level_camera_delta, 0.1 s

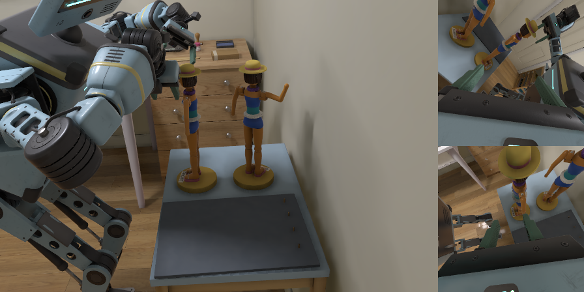R -160 383 973, 8 79 60, 99 -1 -12, 50. L -156 376 1334, 5 43 -90, -73 -60 -33, 110. Base. Camera 741, -2 49 87, 100 5 0

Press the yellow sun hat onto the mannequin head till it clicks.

R487494489500499501500 L500500500 B500500500
